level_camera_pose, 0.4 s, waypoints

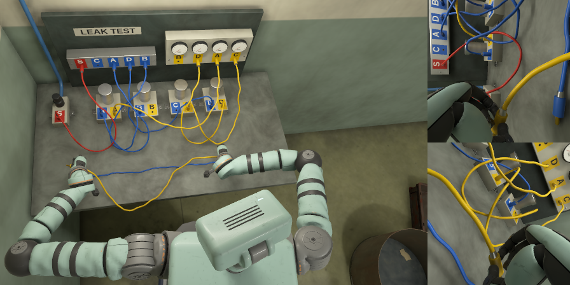R 219 1260 512, 28 96 7, -13 -3 99, 0, tips 15 28 91, 15 50 92, 5 29 66. L -368 1252 436, -59 80 10, -14 2 -99, 0, tips 14 -27 90, 15 -49 92, 5 -29 67. Base. Camera 1340, 13 90 41, 99 -14 0
R555815378528596507487497599000t500500500i500500500m500500500 L408813359441580510486502401000t500500500i500500500m500500500 B500500500

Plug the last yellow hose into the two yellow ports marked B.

R544810382493600506494494600000t502522485i505478484 L440806376452583528457505410000t502490496i502511494
